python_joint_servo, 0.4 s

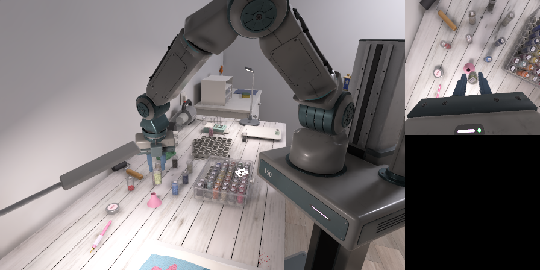R joints -18 47 -52 114 39 35 44, 483 -227 895, -3 -25 -97, -99 15 -1, 26. Torso joints 543. Base. Camera 612 454 1276, -36 -85 -37, -92 39 0
arm.servo_j([-0.308, 0.820, -0.906, 1.984, 0.681, 0.614, 0.765])
arm.gripper.move(0.026)
torso.move(0.543)
base.move(0.000, 0.000, 0.000)

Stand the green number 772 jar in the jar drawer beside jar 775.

arm.servo_j([-0.406, 0.784, -1.020, 2.197, 0.749, 0.606, 0.929])
arm.gripper.move(0.022)
